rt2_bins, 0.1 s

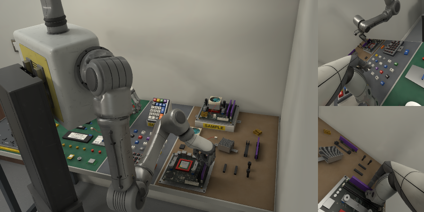R 398 -305 59, 2 -5 -100, 47 -88 5, 2, tips 16 36 133, 17 61 134, 7 48 67, -11 46 60. L 378 193 133, 0 0 -100, -14 99 0, 104, tips 9 10 133, 25 -112 135, 7 -113 135, -11 -113 131. Base. Camera -307 -903 880, 54 67 -51, 75 -66 -7

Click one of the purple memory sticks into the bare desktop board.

0 128 128 129 128 128 128 245 128 128 129 128 129 128 128 128 130 128 128 130 128 128 128 128 128 128 0 128 128 128 128 128 128 128 128 128 128 128 128 128 128 128
